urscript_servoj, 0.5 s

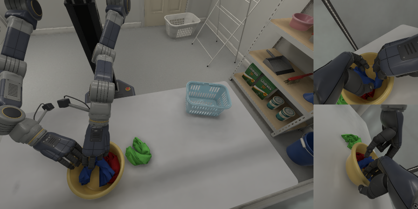R joints 10 70 -49 35 80 -55 -62, 728 -54 70, 27 11 -96, 42 88 22, 25, tips 15 26 124, 21 65 126, 4 66 125, -12 66 122, -28 68 109. L joints -22 70 33 38 -12 -61 -4, 746 11 109, 5 -29 -95, -99 13 -9, 40, tips 15 -19 125, 24 -74 125, 7 -75 125, -10 -40 66, -21 -39 60. Torso joints 461. Camera 934 175 633, -54 18 -82, 25 97 5
servoj([0.1803, 1.2140, -0.8488, 0.6108, 1.3913, -0.9635, -1.0855]) # right
rq_move(189) # right
set_thumb([0.015, 0.026, 0.124]) # right
set_index([0.021, 0.065, 0.126]) # right
set_middle([0.004, 0.066, 0.125]) # right
set_ring([-0.012, 0.066, 0.122]) # right
set_little([-0.028, 0.068, 0.109]) # right
servoj([-0.3808, 1.2212, 0.5819, 0.6648, -0.2163, -1.0698, -0.0691]) # left
rq_move(148) # left
set_thumb([0.015, -0.019, 0.125]) # left
set_index([0.024, -0.074, 0.125]) # left
set_middle([0.007, -0.075, 0.125]) # left
set_ring([-0.010, -0.040, 0.066]) # left
set_little([-0.021, -0.039, 0.060]) # left
set_torso([0.461])

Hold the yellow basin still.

rq_move(237) # right
set_thumb([0.015, 0.034, 0.124]) # right
set_index([0.021, 0.054, 0.126]) # right
set_middle([0.004, 0.056, 0.125]) # right
set_ring([-0.012, 0.055, 0.122]) # right
set_little([-0.028, 0.058, 0.109]) # right
servoj([-0.3713, 1.1960, 0.5555, 0.5272, -0.2111, -0.9299, -0.1110]) # left
set_thumb([0.015, -0.020, 0.124]) # left
set_index([0.023, -0.074, 0.125]) # left
